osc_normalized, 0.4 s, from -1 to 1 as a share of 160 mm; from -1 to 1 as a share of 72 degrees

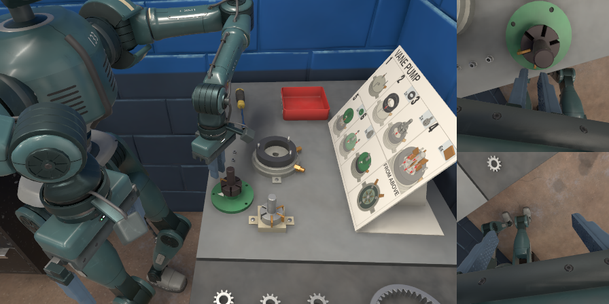R 385 -287 244, 0 0 -100, 0 -100 0, 110. L 373 73 75, 0 -1 -100, -23 -97 1, 16. Base. Camera 639 -440 636, -31 69 -66, 93 37 -6

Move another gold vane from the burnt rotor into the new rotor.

[0.000, 0.000, 0.000, 0.000, 0.000, 0.000, -1.00, 0.007, -0.006, -0.064, 0.000, 0.000, 0.006, 0.71, 0.000, 0.000, 0.000]
